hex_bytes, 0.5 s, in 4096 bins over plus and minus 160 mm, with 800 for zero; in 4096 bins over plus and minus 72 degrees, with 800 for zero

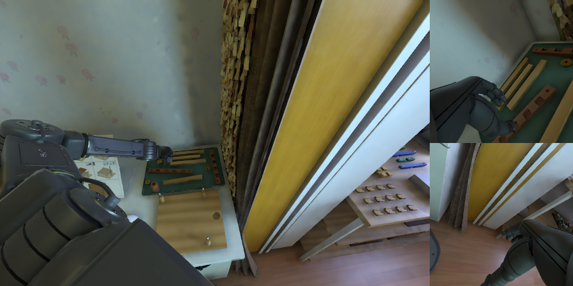R 312 862 -93, -3 100 -9, 31 10 94, 81, tips 13 -10 103, 18 89 104, 3 90 105, -11 90 102, -24 88 86. L -221 631 513, 1 100 0, -14 0 -99, 32, tips 13 -17 104, 19 -62 105, 6 -62 105, -8 -34 56, -17 -33 50. Base. Head 35 45. Camera 1493, 0 70 71, 100 0 0

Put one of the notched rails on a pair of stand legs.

8008008008008008000008008008008008008008008008008008008008008008007DE7D69378048027D499A800800800800800800800800800800800800800800800800800800800800
